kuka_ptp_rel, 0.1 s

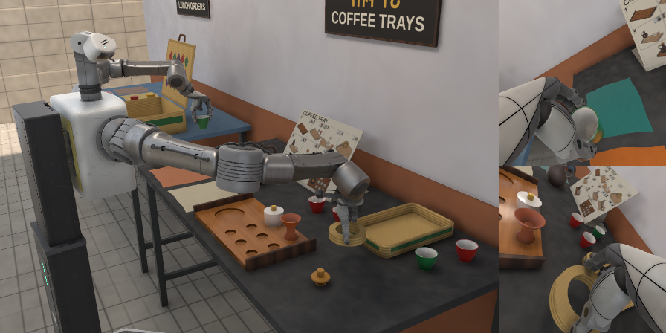R joints 41 88 -53 89 119 -48 -48, 593 -546 112, 0 -1 -100, 70 72 0, 104, tips 9 -11 133, 25 108 136, 6 111 135, -11 107 131. L joints 70 88 -68 98 -106 58 -134, 638 425 244, 1 0 -100, -98 -21 -1, 49, tips 13 -17 134, 26 -82 135, 7 -83 135, -11 -47 60. Torso joints 725. Base. Camera -334 -1502 828, 50 79 -36, 84 -54 -4

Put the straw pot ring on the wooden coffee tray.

R: PTP_REL {A1 0.32, A2 1.42, A3 -0.19, A4 4.03, A5 -1.57, A6 1.32, A7 3.66}
R: GRIP(89.2)
L: GRIP(34.6)
